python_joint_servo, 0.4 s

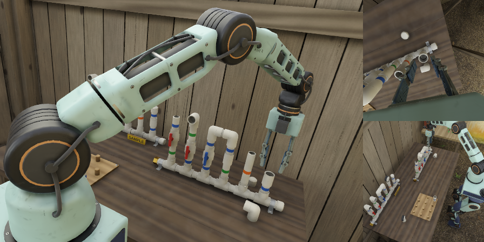R joints 34 53 8 59 -8 68 -19, 587 -330 177, 0 -2 -100, -13 -99 2, 48. Torso joints 394. Base. Camera -177 -302 564, 85 36 -37, 43 -89 12
arm.servo_j([0.596, 0.933, 0.140, 1.026, -0.138, 1.186, -0.335])
arm.gripper.move(0.048)
torso.move(0.394)
base.move(0.000, 0.000, 0.000)

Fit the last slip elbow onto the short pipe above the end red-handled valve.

arm.servo_j([0.661, 0.746, 0.182, 1.280, -0.155, 1.134, -0.343])
arm.gripper.move(0.070)
